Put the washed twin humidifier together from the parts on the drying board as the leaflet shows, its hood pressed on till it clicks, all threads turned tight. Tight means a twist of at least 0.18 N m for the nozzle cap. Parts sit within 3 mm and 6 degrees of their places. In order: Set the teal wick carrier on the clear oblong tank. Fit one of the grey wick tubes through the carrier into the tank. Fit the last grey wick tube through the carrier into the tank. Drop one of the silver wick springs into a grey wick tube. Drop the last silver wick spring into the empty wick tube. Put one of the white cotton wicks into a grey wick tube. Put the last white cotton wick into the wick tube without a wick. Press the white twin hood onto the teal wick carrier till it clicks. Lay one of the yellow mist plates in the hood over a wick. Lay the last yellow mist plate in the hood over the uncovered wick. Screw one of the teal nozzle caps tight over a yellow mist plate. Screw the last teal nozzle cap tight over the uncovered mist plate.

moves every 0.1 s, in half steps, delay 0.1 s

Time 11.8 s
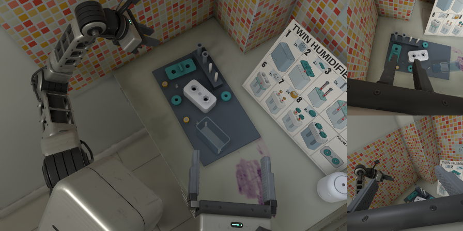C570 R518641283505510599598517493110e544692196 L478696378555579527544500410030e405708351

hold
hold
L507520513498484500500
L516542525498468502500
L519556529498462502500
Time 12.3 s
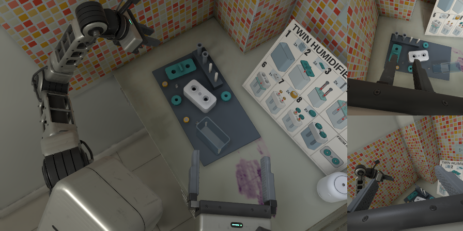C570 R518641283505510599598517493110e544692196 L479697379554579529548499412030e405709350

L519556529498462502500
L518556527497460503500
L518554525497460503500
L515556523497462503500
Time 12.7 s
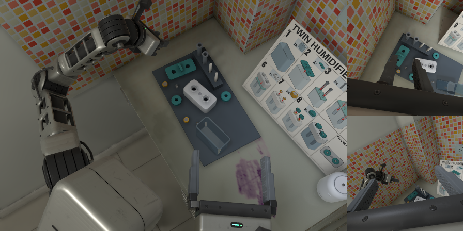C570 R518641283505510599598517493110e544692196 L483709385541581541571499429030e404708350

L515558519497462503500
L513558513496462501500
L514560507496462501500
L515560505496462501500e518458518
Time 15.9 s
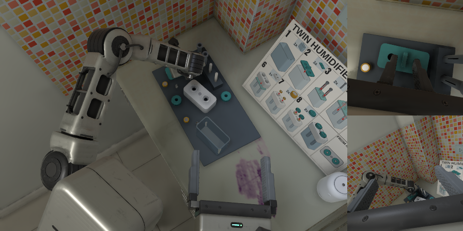C570 R518641283505510599598517493110e544692196 L494767394481588543592500539030e456667355

L497514505e519496492
L495516507e533488484
L499508506e526492488
Le509498496
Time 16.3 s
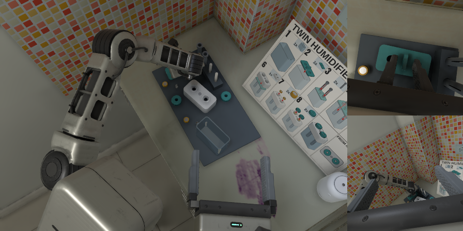C570 R518641283505510599598517493110e544692196 L494770395481588543592500539030e460667353

hold
hold
L500500500500500500493
hold
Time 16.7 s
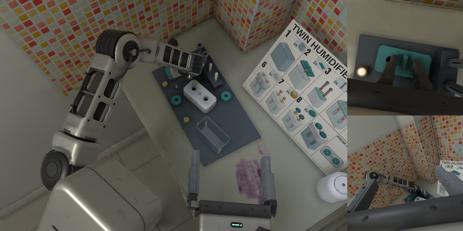C570 R518641283505510599598517493110e544692196 L494770396481588543592500539029e461667353

L500500500500500500493
hold
L500500500500500500494
hold
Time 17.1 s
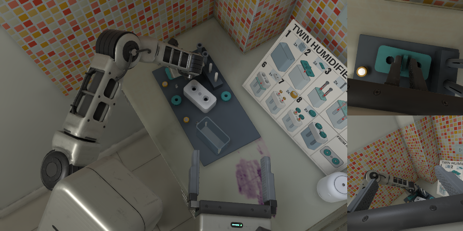C570 R518641283505510599598517493110e544692196 L494770396481588543592500539010e461667353

L500500500500500500497
hold
L500500500500500500497
hold
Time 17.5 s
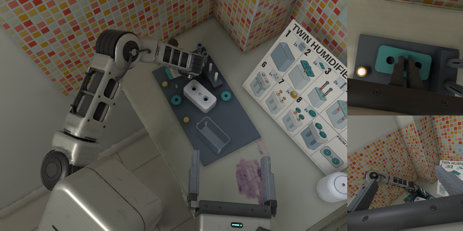C570 R518641283505510599598517493110e544692196 L494770396481588543592500539007e461667353

L500496500500502500500
L502478498500504500500
L503456493500510500500
L507436484500522500500
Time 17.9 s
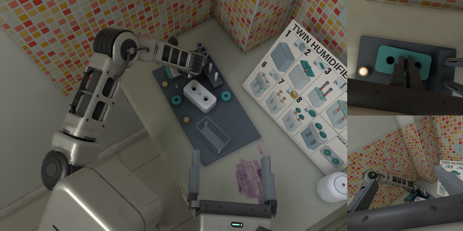C570 R518641283505510599598517493110e544692196 L494767395483588544593500537007e460665353

L511426477500532500500
L512424473500536500500
L514428470500536500500
L516438464500538500500
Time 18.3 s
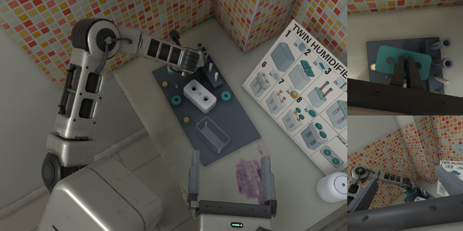C570 R518641283505510599598517493110e544692196 L496752390494588547599500514007e451654352

L521450454500538502500
L524468441500536502500
L528482432500536500500
L530494424498538500500e490496500
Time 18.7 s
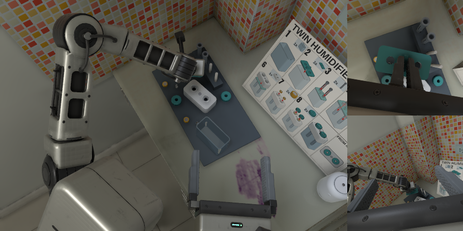C570 R518641283505510599598517493110e544692196 L501742379506588547599500486007e444646349

L531498419498538500500e495504503
L531500417500536500500e506500499
L532500415500538500500e510504500
L532500415500538500500e509510504
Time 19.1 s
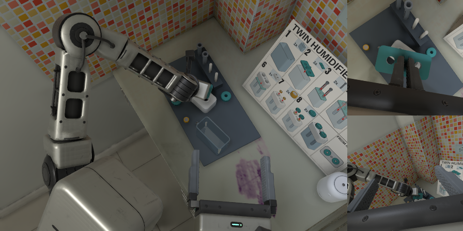C570 R518641283505510599598517493110e544692196 L507742362519588543591500460007e444645349

L531502417498538500500
L531502417498536500500e524504497
L531500417500536498500e521512501
L524500433500530498500e519512502
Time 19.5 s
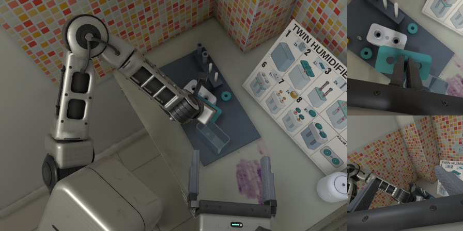C570 R518641283505510599598517493110e544692196 L515742342531588536575500433007e449647349

L518500451498522500500e518504498
L510500473498512500500e512498497
hold
hold
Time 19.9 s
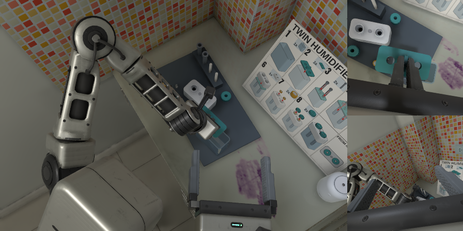C570 R518641283505510599598517493110e544692196 L517742335535588532567500426007e452647348

hold
L510502479e516510498
L518508461502500500500e534518498
L516518462e540520497
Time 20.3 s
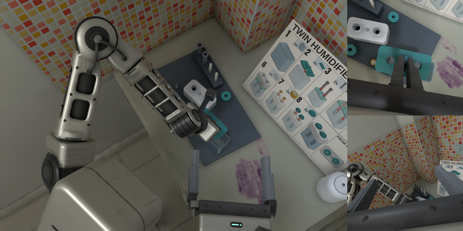C570 R518641283505510599598517493110e544692196 L518742332535588531567500426007e453648348

L509524475e534516496
L504524489e522512497
L502518498
L500510500
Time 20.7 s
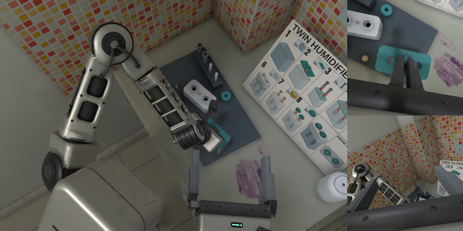C570 R518641283505510599598517493110e544692196 L520747328535588532567500426007e460652347

hold
hold
L500502500500500500527
hold
hold
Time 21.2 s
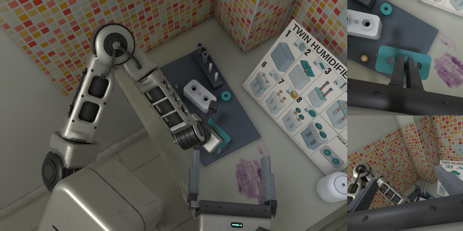C570 R518641283505510599598517493110e544692196 L520748328535588532567500426012e461652347

hold
L498496500
L498478502
L500464508
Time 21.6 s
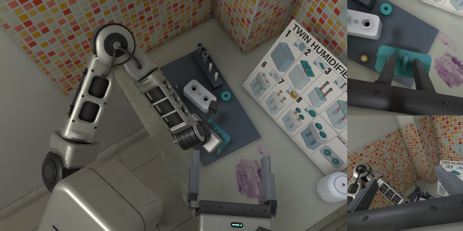C570 R518641283505510599598517493110e544692196 L520748328535588532567500426034e461652347

L496472538498500500500
L492490574498500502500
L490502594498500502500
L489504599497500503500
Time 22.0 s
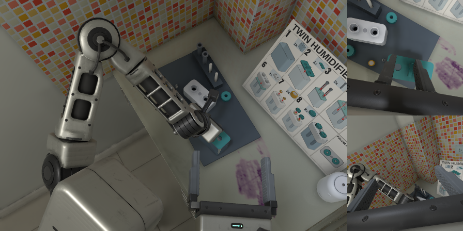C570 R518641283505510599598517493110e544693196 L519742336534589531567500426034e452651350

L490504601
L488504603498500502500
L488504601498500502500
L490502601498500502500
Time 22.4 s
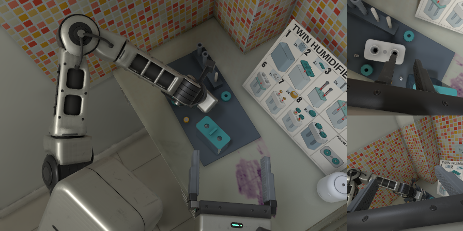C570 R518641283505510599598517493110e544693196 L517744357533590529567500426034e440655354

L490504601498500502500
L490504601498500502500
L488504601498500502500
L490504601498500502500
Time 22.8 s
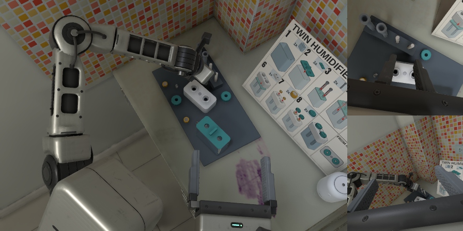C570 R518641283505510599598517493110e544692196 L514745381531591528567499426034e435661357

L492504600498500502500
L491506596
L491504578500502502500
L494502555
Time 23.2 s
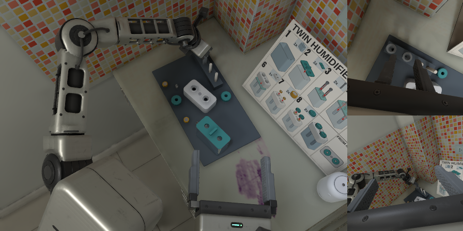C570 R518641283505510599598517493110e544692196 L513745400530592526568499426034e437665358

L498500529
L500500510500500500500
hold
hold
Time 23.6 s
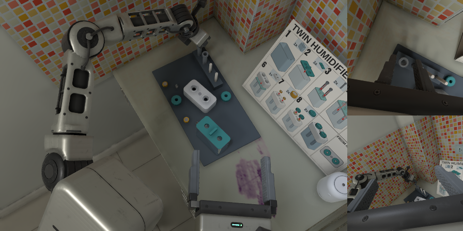C570 R518641283505510599598517493110e544692196 L512746408529592526567500426034e439667358

L500516500500498500497
L502530502500498502497
L502534502
L502526500
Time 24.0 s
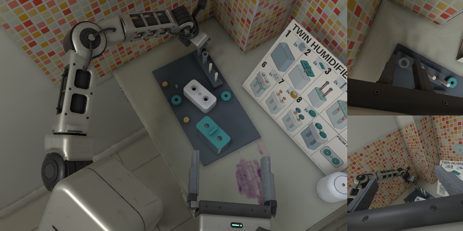C570 R518641283505510599598517493110e544692196 L512749408528592526568500426031e441668358

L498516498
L498506500
hold
hold
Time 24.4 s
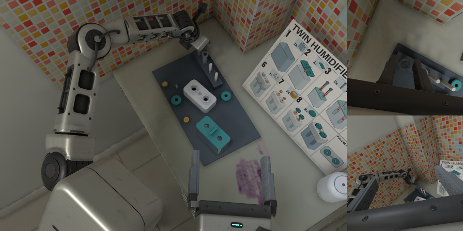C570 R518641283505510599598517493110e544692196 L512753408528592526568500426031e443670358

L500500500500500500495
hold
L500500500500500500495
hold
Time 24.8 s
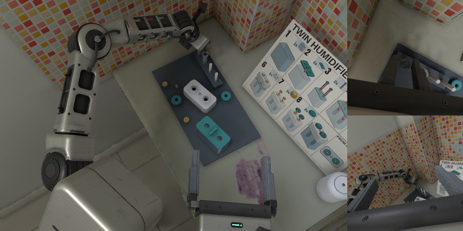C570 R518641283505510599598517493110e544692196 L512753408528592526568500426021e443670358

L500500500500500500495
hold
L500496500500500500495
L500478500500500500504
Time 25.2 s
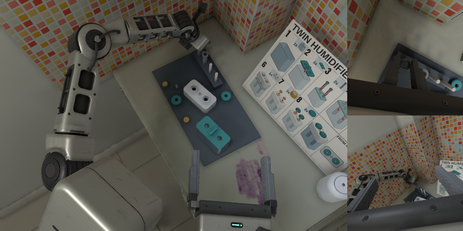C570 R518641283505510599598517493110e544692196 L512753408528592526568500426021e443670358

L500454500500502500500
L502430500500506500500
L502416498500510500500
L501402496500516500500
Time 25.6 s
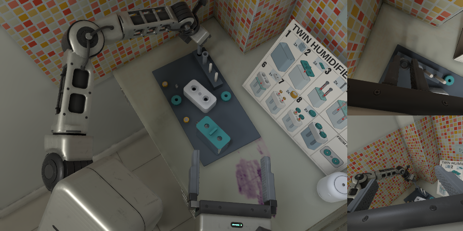C570 R518641283505510599598517493110e544692196 L512741408529592526565500424020e440666358

L501398487500522500500
L507410459500526500500
L513430429500528500500
L516460406500526500500
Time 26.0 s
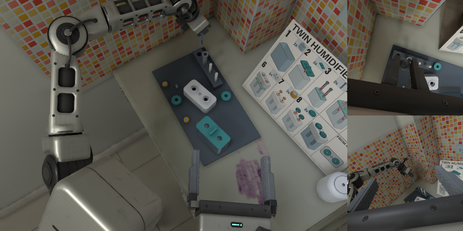C570 R518641283505510599598517493110e544693196 L513722402533592521552500415020e433661357

L517488394498524500500
L518500389498522500500e483496498
L518502387500522502500e491494498
L518500387500522500500e499490496
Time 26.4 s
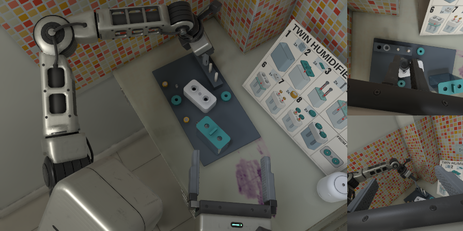C570 R518641283505510599598517493110e544692196 L517718379536592515536501407020e427658356

L518500387498522500500e507484494
L520500387498522500500e515480493
L518500387498522500500
L518502387498522500500
